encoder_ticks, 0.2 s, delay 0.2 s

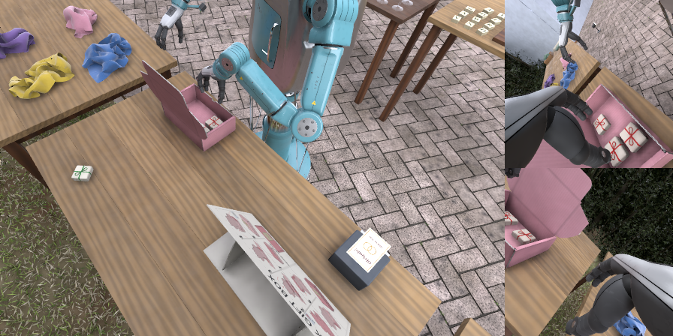R joints 40 77 -64 128 33 -38 44, 413 -266 939, 13 6 -99, 89 43 14, 72, tips 15 3 124, 21 90 126, 4 91 125. L joints 23 31 -34 132 44 -85 -14, 358 95 957, 13 6 -99, -37 93 1, 65, tips 15 -7 124, 21 -86 126, 4 -87 125. Torso joints 368. Base. Camera 555 853 1669, -25 -49 -83, -92 38 4
2502,2921,1325,3501,2429,1621,2546,72,15,3,124,21,90,126,4,91,125,2307,2399,1659,3554,2550,1081,1883,65,15,-7,124,21,-86,126,4,-87,125,368,0,0,2048

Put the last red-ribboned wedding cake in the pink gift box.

2502,2920,1325,3502,2427,1619,2547,72,15,3,124,21,90,125,4,90,125,2306,2400,1660,3555,2551,1082,1883,65,15,-7,124,21,-87,126,4,-87,125,368,-13,60,2048
